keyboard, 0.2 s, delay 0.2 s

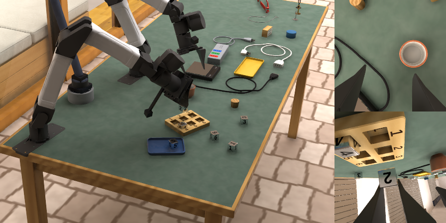R 87 968 1735, 63 61 49, -62 1 78, 24. L 135 949 1983, 29 90 -33, -95 23 -21, 75. Camera 1047, 2 50 87, 100 -3 0

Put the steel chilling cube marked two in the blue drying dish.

R> a20 f3 s44 e5 x10
